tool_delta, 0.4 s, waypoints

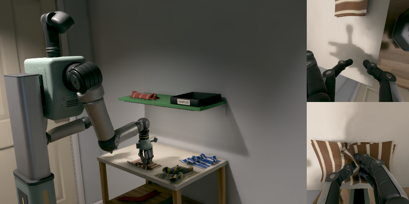R -89 682 1792, -1 100 3, 68 3 -73, 4, tips 0 -11 146, 23 1 147, 0 11 147, -23 5 147. L -292 633 1922, 31 93 21, -68 37 -64, 25, tips 0 22 145, 23 -103 129, 0 -20 147, -23 -103 129. Base. Camera 701, -1 18 98, 100 6 0

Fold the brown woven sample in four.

R499500503500500500496t500524488i500488493m500487495r500490495 L500500500500500500499t500500500i500500500m500500500r500500499 B500500500
